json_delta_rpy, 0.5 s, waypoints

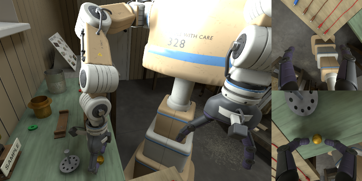R 452 -179 10, 0 0 -100, -94 -33 0, 38, tips 0 -27 130, 0 28 130. L 392 118 189, 0 0 -100, 0 -100 0, 126, tips 0 75 146, 0 -74 147. Base. Camera 674 32 454, -80 -35 -48, -44 89 8

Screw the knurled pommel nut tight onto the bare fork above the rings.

{"right": {"position": {"x": -0.8, "y": -0.4, "z": -12.6}, "rotation": {"roll": 0.0, "pitch": -0.1, "yaw": 0.0}, "grip": 0.09, "thumb": {"thumb_x": 0.0, "thumb_y": 5.4, "thumb_z": -1.3}, "index": {"index_x": 0.0, "index_y": -11.6, "index_z": -2.4}}}
